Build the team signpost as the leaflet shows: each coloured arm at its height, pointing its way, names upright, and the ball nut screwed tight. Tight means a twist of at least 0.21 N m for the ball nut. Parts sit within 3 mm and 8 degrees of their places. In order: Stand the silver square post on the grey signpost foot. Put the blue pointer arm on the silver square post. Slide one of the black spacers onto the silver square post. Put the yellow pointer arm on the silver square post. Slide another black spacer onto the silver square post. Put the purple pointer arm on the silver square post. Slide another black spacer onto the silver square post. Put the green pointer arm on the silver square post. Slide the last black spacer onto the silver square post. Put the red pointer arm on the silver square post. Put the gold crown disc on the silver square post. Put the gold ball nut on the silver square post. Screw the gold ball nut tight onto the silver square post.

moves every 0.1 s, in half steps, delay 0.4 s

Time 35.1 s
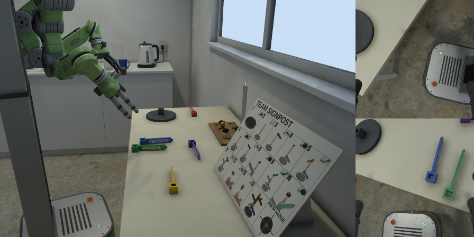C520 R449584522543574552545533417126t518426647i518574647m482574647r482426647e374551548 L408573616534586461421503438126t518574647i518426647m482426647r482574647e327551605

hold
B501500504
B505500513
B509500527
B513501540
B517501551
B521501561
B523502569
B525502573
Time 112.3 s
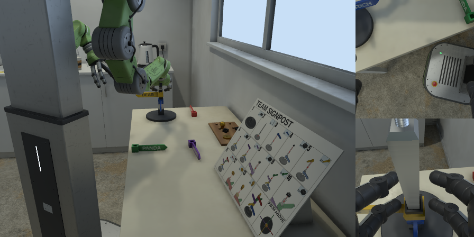C520 R478593624494557582600501506033t519475647i518525647m482525647r482475647e459557499 L421573577550586488473503404126t518574647i518426647m482426647r482574647e362552521

R520472451455524508500
R542486465445534509500
R566498474443540506500
R595502477447544503500
R615500475453544500500
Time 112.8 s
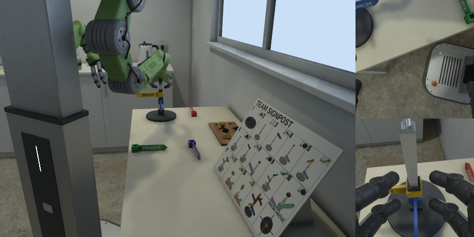C520 R479585612496562578600503503033t519475647i518525647m482524647r482475647e457554491 L421573577550586488473503404126t518574647i518426647m482426647r482574647e362552521

R621496469463540499500
R619490464472536497500
R617484456477532496500
R612480448481530496500e539484532 Le500498500
R608476441487530495500
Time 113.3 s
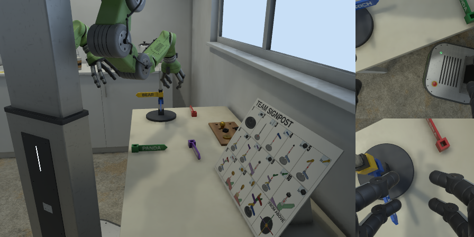C520 R499585603513590541594502466033t519475647i518525647m482524647r482475646e463544508 L421573577550586488473503404126t518574647i518426647m482426647r482574647e362552521

R604474434490530494500
R596470425494528494500
R590468416496528495500
R580468408499526495500
R574468402500526496500
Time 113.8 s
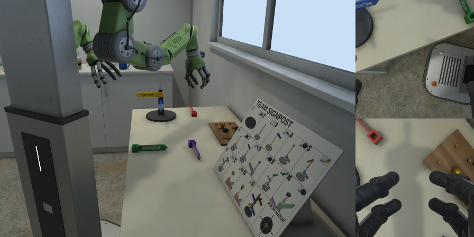C520 R530582590523596517580491441033t519475647i518525647m482524647r482475646e473539517 L421573577550586488473503404126t518574647i518426647m482426647r482574647e362552520

R564468396503526495500
R555468393505526496500
R544470387509526496500
R537472387511528497500
R528476398511528497500
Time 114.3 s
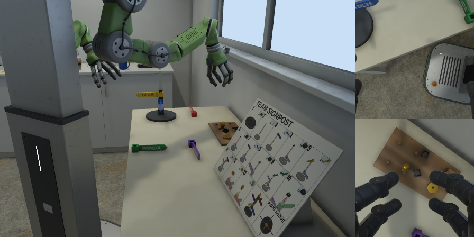C520 R554574567529595509563487423033t519475647i518525647m482524647r482475646e479535514 L421573577550586488473503404126t518574647i518426647m482426647r482574647e362552520

R522480416513526498500
R516486442510520499500
R512492465507514500500
R506496485504508498500
R502498497501504498500
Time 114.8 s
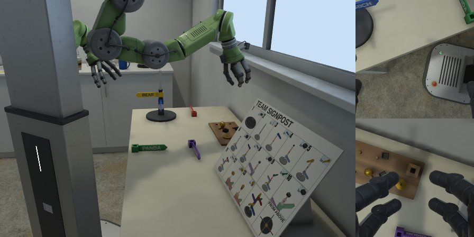C520 R566566539534594509541494409033t519475647i518525647m482524647r482475646e478534504 L421573577550586488473503404126t518574647i518426647m482426647r482574647e362552521

hold
hold
hold
hold
hold
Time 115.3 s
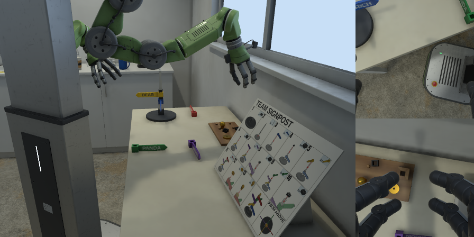C520 R569565530536593511531500405033t519475647i518525647m482524647r482475646e478534501 L421573577550586488473503404126t518574647i518426647m482426647r482574647e362552521

R497500501
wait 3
R498492499 L498494499
R498480499e500482500 L498482499e500482500
R498464499e500466500 L498466499e500466500
R497452498e502456501 L498452499e500456500
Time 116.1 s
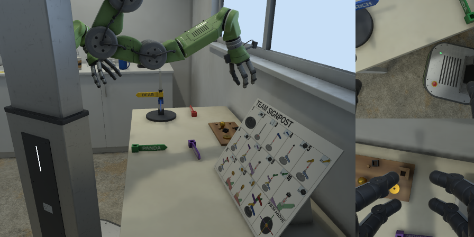C520 R569565530536593511531500405033t519475647i518525647m482524647r482475646e478534501 L421573577550586488473503404126t518574647i518426647m482426647r482574647e362552521

R497448498e502452501 L498448499e502452501
R498450499e502452501 L498452499e500454500
R498462499e500458500 L498462499e501460498
R498478499e498472499 L497478501e499474497
hold
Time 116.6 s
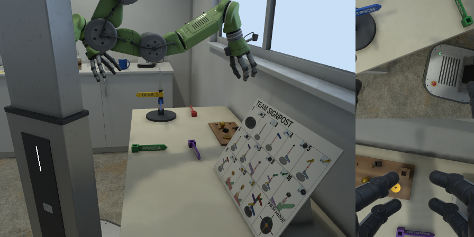C520 R569556530536593511531500405033t519475647i518525647m482524647r482475646e478528501 L421565577550586488473503404126t518574647i518426647m482426647r482574647e362546521

L498500499
hold
R497498501
hold
B500500498
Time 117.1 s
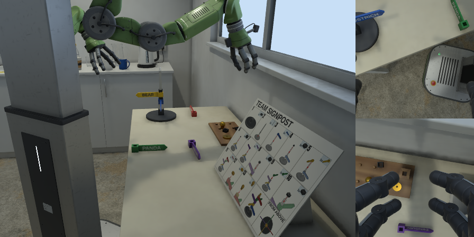C520 R569550530536593511531500405033t519475647i518525647m482524647r482475646e478519501 L421558577550586488473503404126t518574647i518426647m482426647r482574647e362537521

R498498499 B501500492
B502499484
B503499476
B504498468
B505498460
B506498453
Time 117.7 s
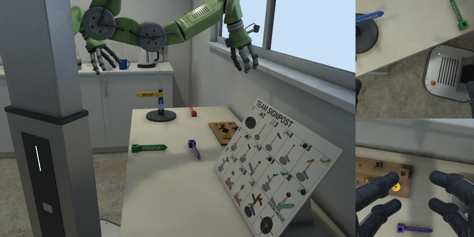C520 R569550528536593511529500404033t519475647i518525647m482524647r482475646e478519501 L422558577550586488472503404126t518574647i518426647m482426647r482574647e362537521

B507498446
B507497440
B508497435
B509497430
B509496425
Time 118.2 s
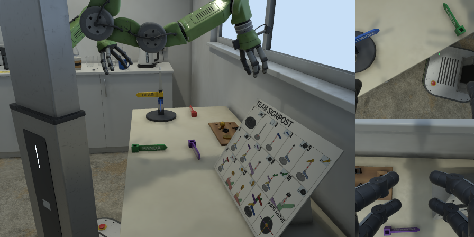C520 R574550506537593505515500401033t519475647i518525647m482524647r482475646e479519493 L435558575548586481458503409126t518574647i518426647m482426647r482574647e367537528

B509496422
B510496420
B510496418
B510496416
B510496416
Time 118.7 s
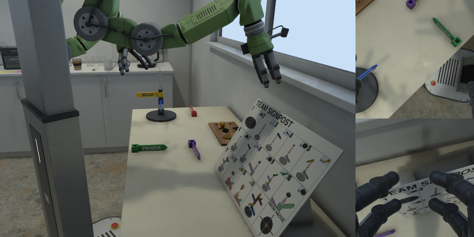C520 R573550466537593496489500401033t519475647i518525647m482524647r482475646e479519478 L457558568541586469436503423126t518574647i518426647m482426647r482574647e379537539

B511496416
B510496418
B510496419
B510496422
B509496426
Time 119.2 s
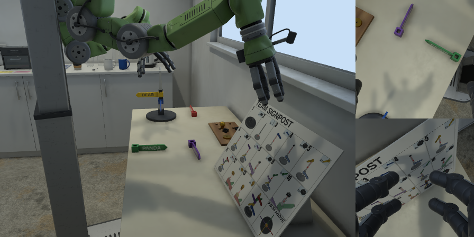C520 R559550419534593485459500409033t519475647i518525647m482524647r482475646e473519460 L480558552529586458416503446126t518574647i518426647m482426647r482574647e397537549

B508496431
B508497436
B507497441
B506497447
B506498454
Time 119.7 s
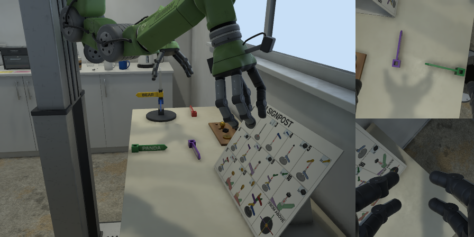C520 R534550381528593475435500424033t519475647i518525647m482524647r482475646e463519445 L497558532516586451404503473126t518574647i518426647m482426647r482574647e416537553

B505499462
B504499469
B503499477
B502499485
B501500493
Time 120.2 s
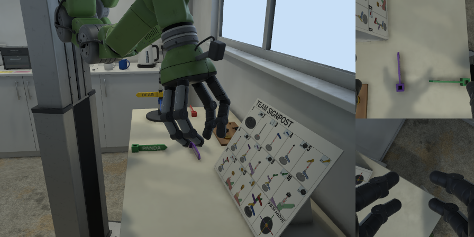C520 R510550360523593470421500439033t519475647i518525647m482524647r482475646e453519437 L504558515506586449400503493126t518574647i518426647m482426647r482574647e430537552

hold
hold
L502512501505498499500t500498500i500502500m500502500r500498500
L508530495512496500500t500493500i500507500m500507500r500493500
L514556485522494499500t500488500i500512500m500512500r500488500
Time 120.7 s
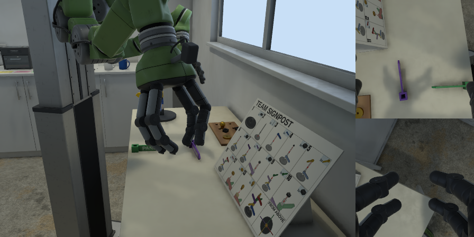C520 R502550355521593469417500444033t519475647i518525647m482524647r482475646e449519434 L506558510503586449400503499126t518574647i518426647m482426647r482574647e435537551

L519578479529490499500t500489500i500511500m500511500r500489500
L524594475533488496500t500492500i500511500m500511500r500489500
L527606474533488496500t500494500i500511500m500511500r500489500
L525612485528488496500t500495500i500511500m500511500r500489500
L524614498523488497500t500495500i500511500m500511500r500489500
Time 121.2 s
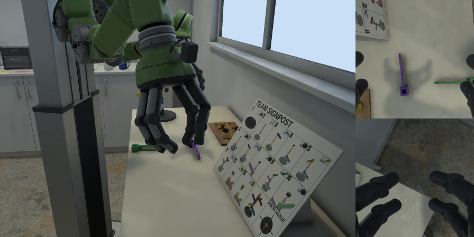C520 R502550355521593469417500444033t519475647i518525647m482524647r482475646e449519434 L508568508505591460400503496112t518564647i518436647m482436647r482564647e437540553

L526614511510488499500t500493500i500511500m500511500r500489500
L528610519497490501500t500492500i500511500m500511500r500489500
L525596520486494503500t500491500i500512500m500512500r500489500
L521578512481496505500t500491500i500512500m500512500r500488500
L513554505482496503500t500491500i500512500m500512500r500488500
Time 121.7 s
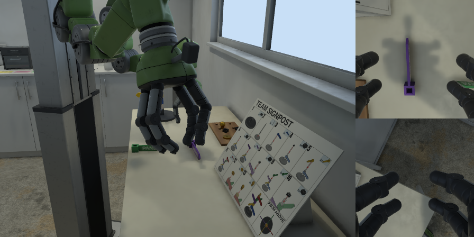C520 R503550355521593469417500444033t519475647i518525647m482524647r482475646e449519434 L515597504509598485401507486085t518554647i518453647m482453647r482547647e445548555

L505534503487498502500t500491500i500512500m500512500r500488500
L501516503493500500500t500488500i500513500m500513500r500487500
L499506502t500488500i500506500m500506500r500494500
Lt500487500i500506500m500506500r500494500
L499500502t500493499i500502499m500502499r500498499
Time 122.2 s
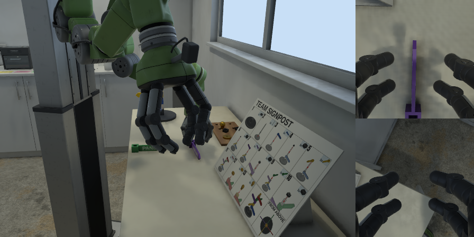C520 R503550355521593469417500444033t519475647i518525647m482524647r482475646e449519434 L521618507505596473402500481053t518539647i518470647m482470647r482530647e446552552

Lt500492497i500515495m500515495r500485495
Lt500497500i500502500m500502500r500498500
Lt500497499i500504499m500504499r500496499
L497500501t500501501i500495502m500495502r500505502
L497508501t500499500i500501500m500501500r500499500
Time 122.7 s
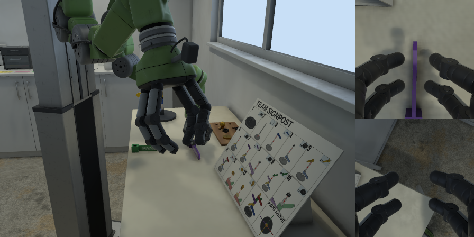C520 R502550355521593469417500444033t519475647i518525647m482524647r482475646e449519434 L521620507505596472402500481025t518523646i518481646m482481646r482519646e446552552

L497518501498500499500t500492498i500510496m500510496r500489496
L497528501t500500501i500498500m500498500r500502500
L497536501t500501501i500494502m500494502r500506502
L500536500
L497534501
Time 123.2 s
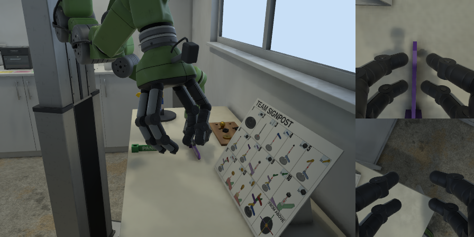C520 R502550355521593469417500444033t519475647i518525647m482524647r482475646e449519434 L521621507505596471402500481017t518519646i518486646m482486646r482515646e446552552

L499524502
L496516502
L496508502
L499502502
hold
